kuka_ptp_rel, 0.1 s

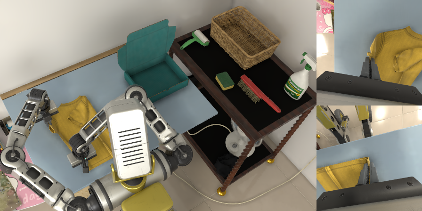R joints 126 -10 -107 101 -56 64 -83, 271 112 34, 1 0 -100, -2 100 0, 5. L joints 111 29 -107 76 -71 89 -136, 525 168 73, 0 0 -100, 2 -100 0, 3. Torso joints 219. Base. Camera -394 256 1460, 45 -35 -82, -53 -85 7

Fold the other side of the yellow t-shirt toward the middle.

R: PTP_REL {A1 0.26, A2 0.68, A3 0.13, A4 0.64, A5 0.10, A6 0.12, A7 -0.04}
R: GRIP(5.9)
L: PTP_REL {A1 0.19, A2 -1.59, A3 0.42, A4 -1.18, A5 0.48, A6 0.52, A7 0.50}
L: GRIP(0.0)
